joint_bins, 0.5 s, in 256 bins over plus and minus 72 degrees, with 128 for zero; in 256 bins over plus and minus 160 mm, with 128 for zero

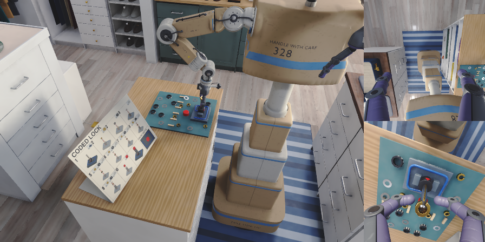R joints 30 81 -119 134 -9 -58 86, 13 -399 106, -5 -11 -99, 96 25 -7, 33, tips 0 -25 131, 0 25 130. L joints 155 -14 -146 65 -44 85 -98, 396 82 616, 1 0 -100, 0 -100 0, 126, tips 0 75 146, 0 -74 147. Torso joints 737. Base. Camera 1119 -258 1062, -69 -16 -70, -22 98 -1

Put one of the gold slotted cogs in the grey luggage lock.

148 109 127 136 47 117 210 66 128 128 128 128 128 128 128 128 128 128 128 128 128 255 128 128 128 128 128 128 128 128 128 128
